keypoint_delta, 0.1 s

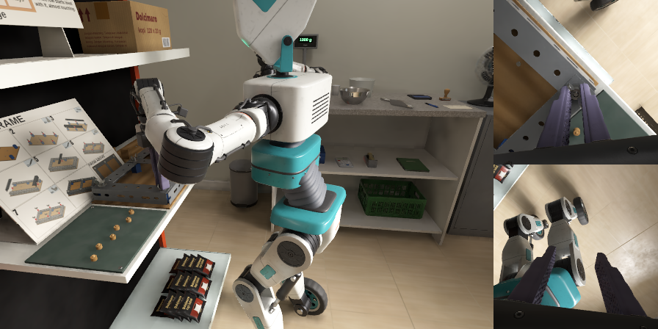R 124 328 1303, 15 96 -25, 86 0 50, 56. L -246 373 723, 0 100 0, 71 0 -70, 14. Base. Camera 435, -1 40 92, 100 1 0

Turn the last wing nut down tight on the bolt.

R500500500 L499500499482500505518500495
